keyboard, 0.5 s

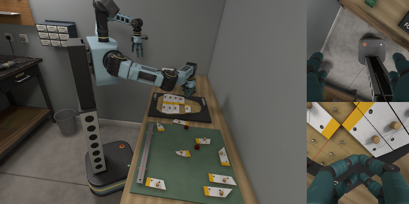R 295 598 1067, 11 99 9, -62 0 78, 0, tips 19 -5 132, 19 8 132, -19 8 131, -19 -7 131. L -113 386 1347, 0 100 0, 40 0 -91, 112, tips 19 66 131, 19 -66 131, -19 -66 131, -19 66 131. Base. Camera 678, 3 54 84, 100 -5 0

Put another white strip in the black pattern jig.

R> a1 r9 s2 z29 thumb 0 -20 1 index 0 21 1 middle 0 20 0 ring 0 -21 0
